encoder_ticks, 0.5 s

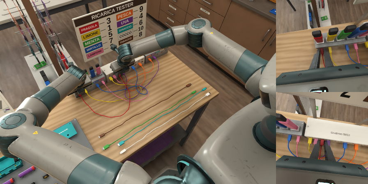R joints 87 12 -107 76 -111 64 -108, 765 -20 53, 38 0 -93, 1 -100 1, 20. L joints 88 36 -108 87 -113 58 -118, 765 239 56, 39 1 -92, 1 -100 -1, 16. Torso joints 792. Base. Camera 89 318 876, 49 -35 -80, -57 -82 1
3040,2183,833,2916,785,2779,822,20,3055,2456,818,3043,768,2712,707,16,792,0,0,2048

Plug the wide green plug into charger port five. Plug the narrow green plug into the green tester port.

3104,2248,832,3093,778,2898,1080,19,3103,2482,828,3180,742,2849,957,23,796,0,0,2048
